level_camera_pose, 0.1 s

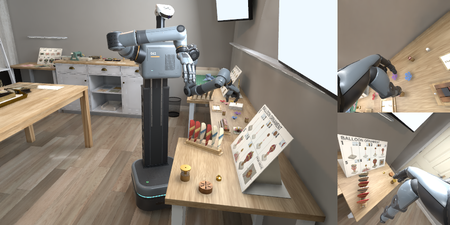R 107 247 1238, 0 100 0, 28 0 -96, 96, tips 17 -13 122, 29 106 123, 6 107 125, -18 107 121. L 459 470 1597, -9 95 31, -98 -2 -21, 22, tips 17 -19 124, 26 -73 125, 6 -44 75, -13 -41 66. Base. Camera 632, 1 34 94, 100 -2 0
R527562560500600500528500404096t500500500i500500500m500500500r500500500 L615618649491595531402498479022t500500500i500500500m500500500r500500500 B500500500

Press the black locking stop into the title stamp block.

done
